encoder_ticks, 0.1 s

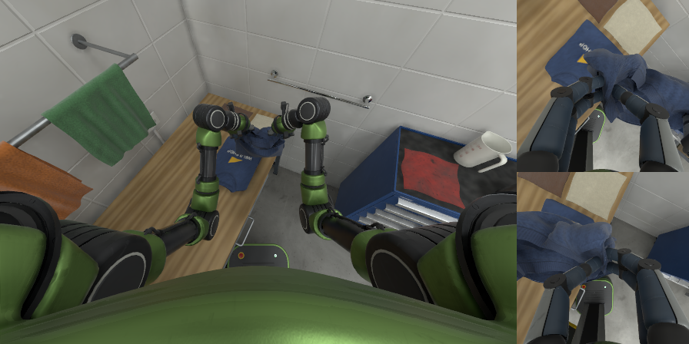R joints -8 19 119 39 -108 106, 579 -91 1182, 41 0 -91, 10 -99 4, 3, tips 0 -9 142, 12 10 145, -12 11 146. L joints -11 16 121 31 -95 122, 582 75 1181, 41 1 -91, 22 -97 9, 6, tips 0 19 144, 12 -5 146, -12 -2 146. Torso joints 763. Base. Head 0 62. Camera 99 0 1749, 47 0 -88, 0 -100 0
1954,2263,3401,2491,819,3249,3,0,-9,142,12,10,145,-12,11,146,1919,2230,3426,2404,971,3432,6,0,19,144,12,-5,146,-12,-2,146,763,0,0,2048,2049,2752

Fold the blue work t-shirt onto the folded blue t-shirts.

1935,2278,3371,2464,845,3269,0,0,2,137,12,-1,141,-12,-1,140,1942,2255,3385,2426,962,3396,0,0,4,138,12,7,140,-12,9,139,763,0,0,2048,2049,2752
